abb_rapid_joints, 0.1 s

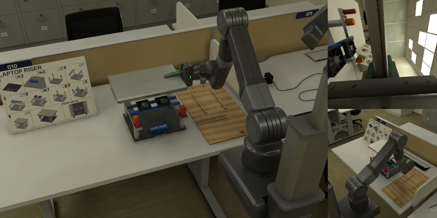R joints 3 62 92 -93 -91 115, 588 195 240, 1 100 0, 0 0 100, 18. Torso joints 534. Base. Camera -833 680 1213, 75 -25 -61, -33 -94 -2
MoveAbsJ [3.2,62.0,92.5,-92.6,-91.3,115.4], vmax, fine, tool0;
g_MoveTo 17.8;
Set_torso [533.7];
Set_base [0.0,0.0,0.0];

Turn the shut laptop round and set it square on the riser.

MoveAbsJ [2.9,62.9,92.3,-91.2,-93.6,114.7], vmax, fine, tool0;
g_MoveTo 1.1;
Set_base [-0.8,-23.7,0.0];
